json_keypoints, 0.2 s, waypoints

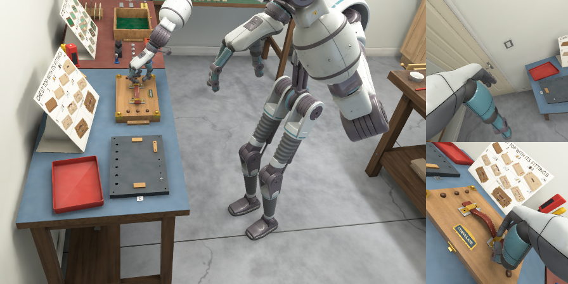R 555 -467 867, 0 -1 -100, 100 1 0, 5, tips 24 40 133, 27 77 135, 8 55 93. L 646 427 1414, 0 0 -100, -100 0 0, 119, tips 21 14 152, 30 -130 154, 6 -130 154. Base. Camera 1180 1110 1906, -45 -63 -64, -86 51 10
{"right": {"points": [554.4, -465.3, 986.8, 542.3, -466.9, 866.8, 567.7, -466.6, 866.9], "thumb": [24.5, 39.9, 132.9], "index": [26.5, 77.0, 135.4], "middle": [8.4, 54.7, 92.6]}, "left": {"points": [646.5, 427.1, 1534.2, 576.9, 427.3, 1414.3, 715.9, 426.8, 1414.2], "thumb": [21.4, 13.5, 151.9], "index": [29.9, -129.6, 153.6], "middle": [5.8, -130.1, 154.5]}, "base": [0.0, 0.0, 0.000]}

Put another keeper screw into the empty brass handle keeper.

{"right": {"points": [559.8, -444.0, 1006.0, 547.0, -445.7, 886.0, 573.5, -445.4, 886.1], "thumb": [24.7, 39.5, 132.9], "index": [26.5, 77.3, 135.4], "middle": [8.3, 54.7, 92.8]}, "left": {"points": [646.1, 427.3, 1534.4, 576.6, 427.5, 1414.4, 715.6, 427.1, 1414.4]}}
